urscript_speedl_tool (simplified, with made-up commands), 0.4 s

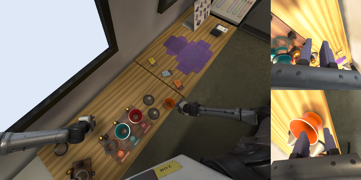R 351 853 184, -23 92 33, 53 40 -75, 34. L -277 684 62, -3 91 41, -7 -41 91, 21. Base. Head -20 69. Camera 962, 0 93 36, 100 0 0

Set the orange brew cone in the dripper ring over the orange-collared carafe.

right: speedl(in_tool([-0.019, -0.002, 0.015, 0.00, 0.00, 0.00]), a=5)
right: rq_move(177)
left: speedl(in_tool([0.000, 0.000, 0.000, 0.00, 0.00, 0.00]), a=5)
left: rq_move(197)
set_base([0.000, 0.000, 0.000])
set_head([0.00, 0.00])
